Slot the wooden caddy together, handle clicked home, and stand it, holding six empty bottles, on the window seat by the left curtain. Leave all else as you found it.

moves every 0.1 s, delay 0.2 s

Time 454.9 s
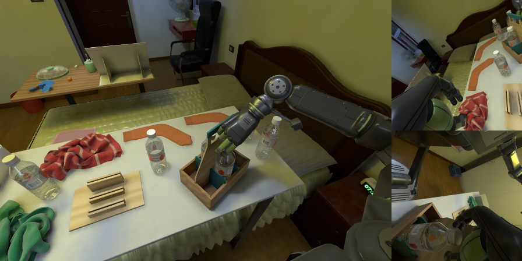C543 R525602342468591527437501423048t515515625i524578625m506579625r490541564l478540558e610564303 L375552327506599511448513416023t515472624i524435626m506434626r490459566l478461559e372543238

R502479499500501500500l501499501
R510477503501505500500l501499501
R519479509500510500500r500499501l500499501
R530484517500514500500
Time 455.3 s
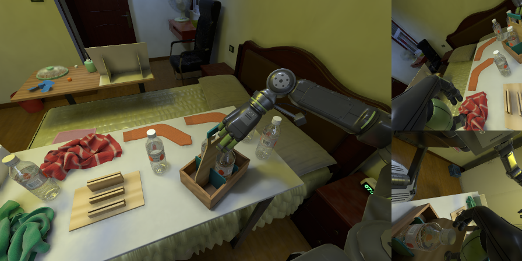C543 R527595343469591529434502425048t515515625i524578625m506579625r490541565l479539559e611562302 L375552327507599511448513416023t515472624i524435626m506434626r490459566l478461559e372543238

R538489525500517500500
R539495530500519500500
R536498533501519500500
R532500536501519500500
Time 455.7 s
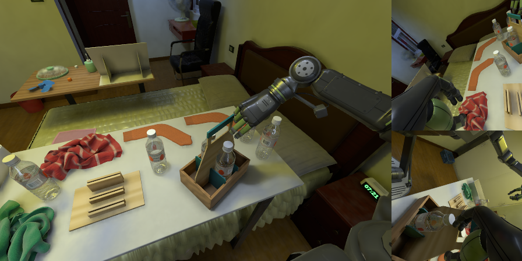C543 R542591354477591535418501443048t515515625i524578625m506579625r490540566l479539560e615559296 L375552327506599511448513416023t515472624i524435626m506434626r490459566l478461559e372543238

R529501539500519500500e499498502
R524502542501519500500
R519503544501519500500
R515505546501519500500
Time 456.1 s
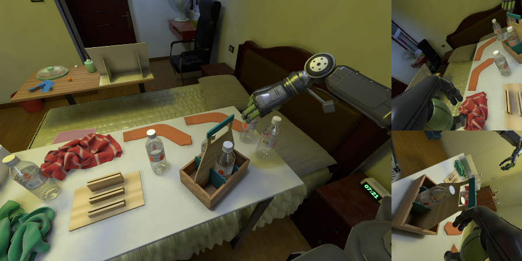C543 R555592371487590541405501469048t515515625i524578625m506579625r490540566l479539560e615558296 L375553327506599511448513416023t515472624i524435626m506434626r490459566l478461559e372543238

R511504547501519500500
R507504548501518500500
R505503545501517500500
R503502535501514500500
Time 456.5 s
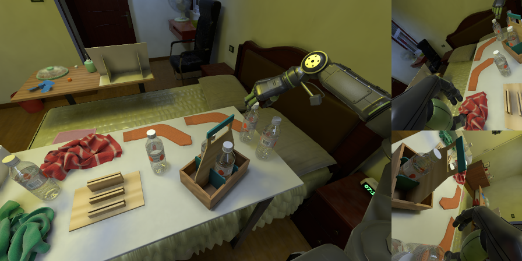C543 R561594392499590543400500497048t515515625i524578625m506579625r490540566l479539560e607561305 L375553327506599511448513416023t515472624i524435626m506434626r490459566l478461559e372543238

R502501524501510500500
R501499512
hold
hold
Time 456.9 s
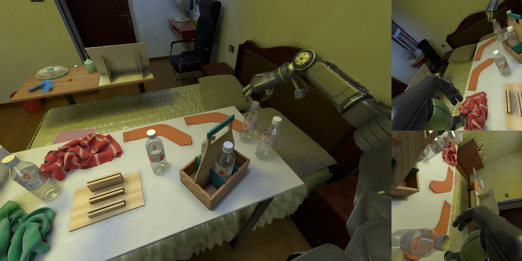C543 R563595404505590543401500512048t515515625i524578625m506579625r490540566l479539560e601562311 L375553326506599511448513416023t515472624i524435626m506434626r490459566l478461559e372543237

hold
R499499499500501500500
hold
R501503498t500505500i500495500m500495500
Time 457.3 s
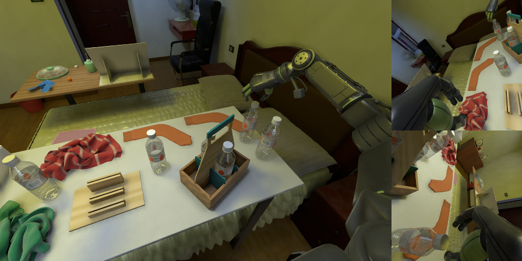C543 R562595404506590543401500512048t515515625i524578625m506579625r490540566l479539560e601562311 L375553327506599511448513416023t515472624i524435626m506434626r490459566l478461559e372543238

R505509498
R506514498t500505500i500495500m500495500
R503516498t500505500i500495500m500495500e501501500
R501513498t500504500i500495500m500495500e501501498
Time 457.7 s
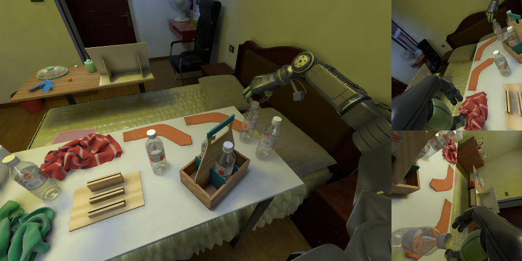C543 R564599404506590543401500513039t515519625i524573625m506574625r490540566l479539560e602563311 L375553327506599511448513416023t515472624i524435626m506434626r490459566l478461559e372543238

R500505499t500504500i500495500m500495500
Rt500505500i500495500m500495500
Rt500505500i500495500m500495500
Rt500502500i500498500m500495500
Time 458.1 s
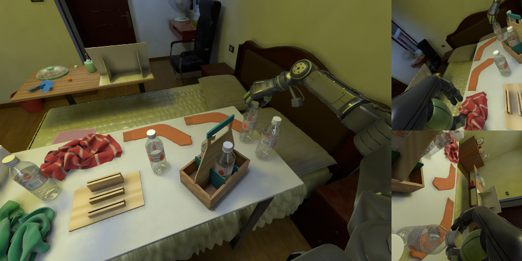C543 R564603403506590543401500513028t515524625i524567625m506568625r490540566l479539560e602564310 L375553327506599511448513416023t515472624i524435626m506434626r490459566l478461559e372543238

Rt500500499i499500500m500495500
Rt500503499i500498499m500499499
Rt500508498i500496499m500499499r500500499l500500499
Rt501513498i500494499m500497498r500500497l501500497
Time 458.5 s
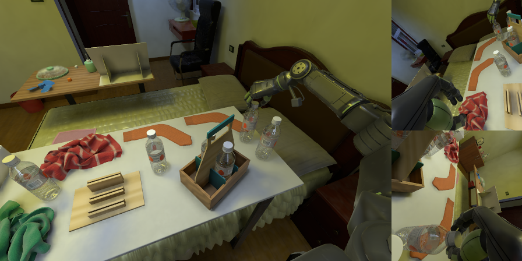C543 R564603404506590543401500513026t515524624i524566626m506564626r490540566l479539560e602564310 L375553327506599511448513416023t515472624i524435626m506434626r490459566l478461559e372543238

Rt501513498
Rm500495498r500500497l501501497
R499498498i498493498r500500497l501500497
Rt501511497
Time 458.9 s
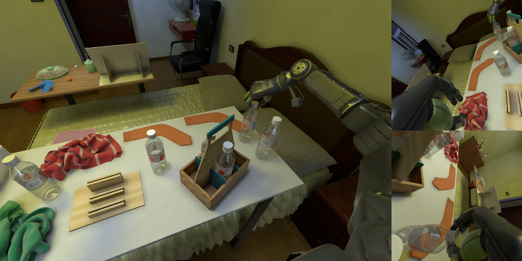C543 R564603404506590543401500513023t515527625i525566626m506565625r491540563l479539557e602564310 L375553327506599511448513416023t515472624i524435626m506434626r490459566l478461559e372543238

Rr500500497l500500498
hold
Rr499500497l500500498
Rt501512497r499501498l500501498
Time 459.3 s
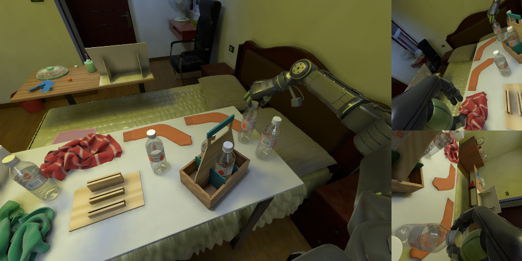C543 R564603403506590543401500513023t515526624i524566625m506564625r491540560l479539554e602563310 L375553327506599511448513416023t515472624i524435626m506434626r490459566l478461559e372543238

hold
Rr500501499l500501499
hold
R500493499
R500482499500499500500r500501499l500501499
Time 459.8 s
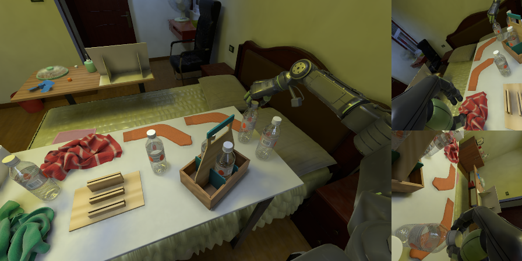C543 R564603403506590543401500513023t515526624i524565625m506564625r490541558l479540552e602563310 L375553327506599511448513416023t515472624i524435626m506434626r490459566l478461559e372543238

R498469498500496500500
R496460496500490500500
R493454490501486500500r500502499l500501499
R491453481501484500500
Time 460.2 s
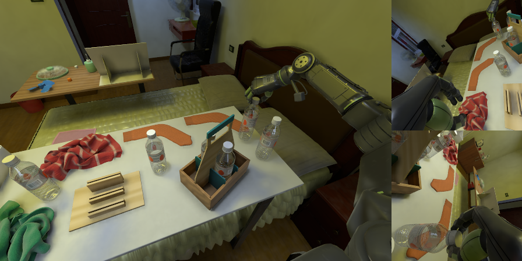C543 R563594403504590543400500508023t515526624i524565625m506564625r490541557l478541551e600560312 L375553327506599511448513416023t515472624i524435626m506434626r490459566l478461559e371543238

R491458470500483500500
R493467460500484500500
R493475453500484500500e517494486
R493484449499483500500e519496482
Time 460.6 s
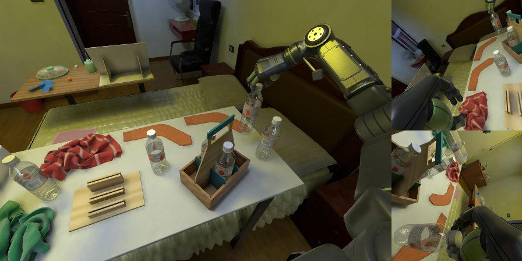C543 R559574391492590544402500481023t515526624i524565625m506564625r490543556l478542551e602556311 L375553326506599511448513416023t515472624i524435626m506434626r490459566l478461559e372543237

R492492448499483500500
R489498447499483500500
R484502449499483500500
R479505454499484500500
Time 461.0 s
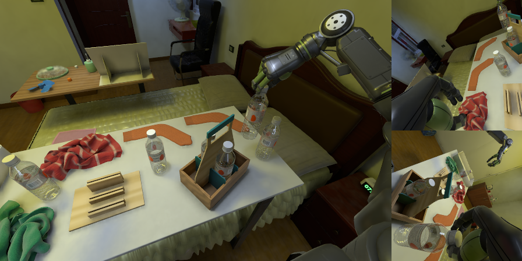C543 R555569372483590541408501460023t515526624i524565625m506564625r490543556l478542551e611554302 L375552327506599511448513416023t515472624i524435626m506434626r490459566l478461559e372543238

R477506463499486501500
R478505475499489501500
R484503486499493500500
R492501494
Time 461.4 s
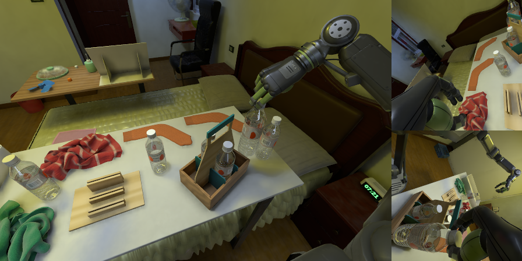C543 R546571355474590536419500441023t515526624i524565625m506564625r490543556l478542551e614555299 L375552327506599511448513416023t515472624i524435626m506434626r490459566l478461559e372543238

hold
R500500499500500501500
hold
hold
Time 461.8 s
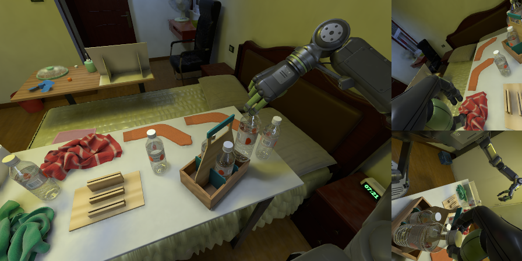C543 R543572353473590534422500437023t515526624i524565625m506564625r490543556l478542551e613556299 L375553327506599511448513416023t515472624i524435626m506434626r490459566l478461559e372543238

hold
hold
R501499499
hold
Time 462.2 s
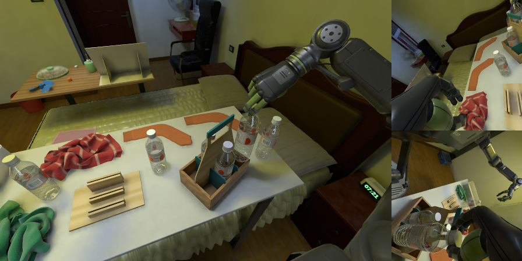C543 R543572353472590534422500437023t515526624i524565625m506564625r490543556l478542551e613556299 L375552327506599511448513416023t515472624i524435626m506434626r490459566l478461559e372543238

hold
hold
R495506502502500500500
R490513504503500500500
R491518503
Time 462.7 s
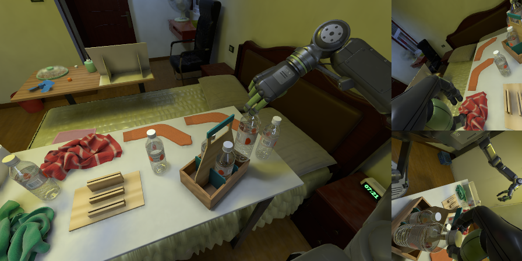C543 R543572353472590534422500437023t515526624i524565625m506564625r490543556l478542551e613556299 L375552327506599511448513416023t515472624i524435626m506434626r490459566l478461559e372543238

R494520501501500500500
R497524500
R500527499
R501534498
